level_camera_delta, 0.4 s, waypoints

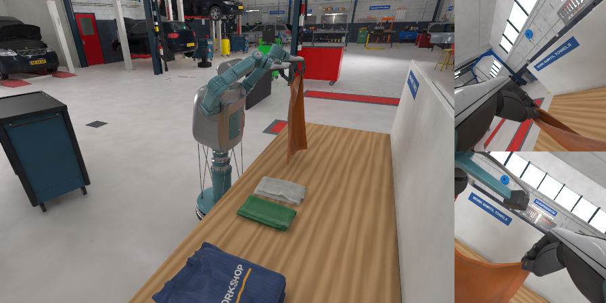R 341 290 1403, 53 85 -5, 76 -50 -41, 0, tips 14 40 124, 21 48 125, 3 46 125. L 448 289 1601, 40 91 12, -87 42 -26, 0, tips 16 -42 125, 22 -50 125, 8 -50 125. Base. Camera 1623, -1 45 89, 100 3 0

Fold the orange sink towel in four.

R501500501500500500500t506537479i497475486m502487492 L501500501500500500500t504460478i496527486m497511494 B483455500
